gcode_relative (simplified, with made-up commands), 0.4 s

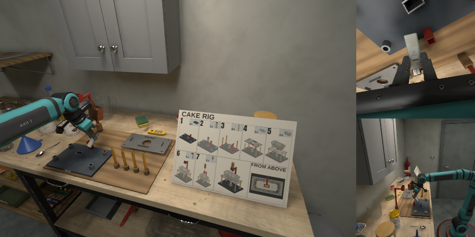R 570 -54 102, 30 -10 -95, 44 90 4, 23. Base. Camera -114 -593 611, 86 14 -49, 14 -99 -5

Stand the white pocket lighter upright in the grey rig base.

G91 G1 X-26.8 Y16.6 Z10.2 A-6.8 B-14.1 C5.1 S16.9
